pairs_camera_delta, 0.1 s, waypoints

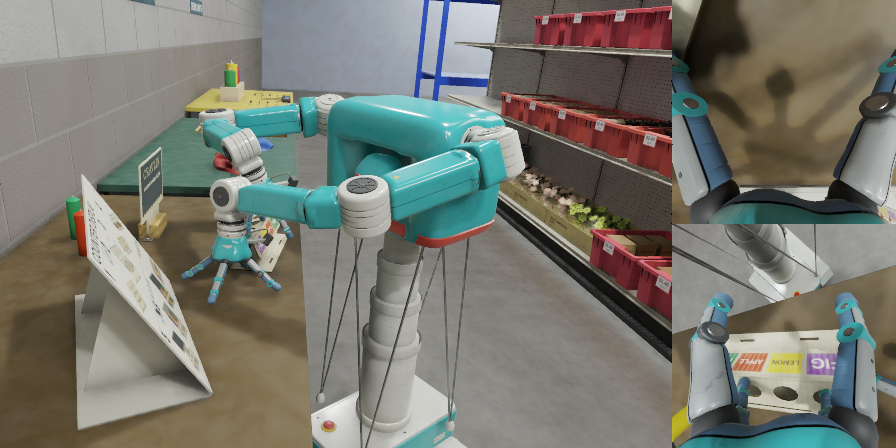R -148 5 1227, 29 82 49, -79 50 -36, 126, tips 0 -73 123, 73 0 123, 0 75 122, -74 0 122. L -229 144 1094, -7 96 25, 98 11 -14, 126, tips 0 105 99, 105 0 98, 0 -104 100, -104 0 100. Base. Camera 523, 5 -94 -35

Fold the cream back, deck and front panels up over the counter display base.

R: position x=+13 y=+6 z=+2 rotation rx=-1.8 ry=-0.9 rz=+1.9 grip=-7 thumb thumb_x=+0 thumb_y=+0 thumb_z=+0 index index_x=+0 index_y=+0 index_z=+0 middle middle_x=+0 middle_y=-9 middle_z=+4 ring ring_x=+1 ring_y=+0 ring_z=+0 | L: position x=+0 y=+15 z=+0 rotation rx=-5.2 ry=-1.3 rz=-0.5 thumb thumb_x=+0 thumb_y=+0 thumb_z=+0 index index_x=-25 index_y=+0 index_z=+21 middle middle_x=+0 middle_y=-1 middle_z=-2 ring ring_x=-1 ring_y=+0 ring_z=-2 | base forward=+0 left=+0 turn_left=+0.1
